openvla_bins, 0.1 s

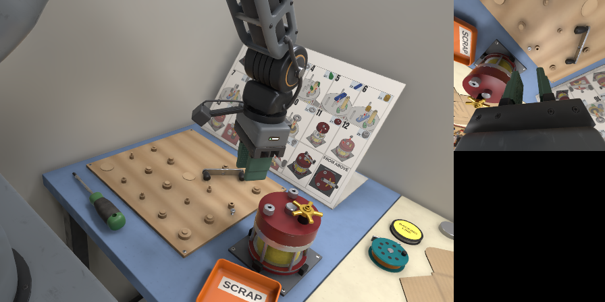R 43 28 621, -15 84 52, -31 -54 78, 28. Base. Camera 455, 15 -84 -52

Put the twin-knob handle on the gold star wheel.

125 127 132 130 116 120 75 128 128 128
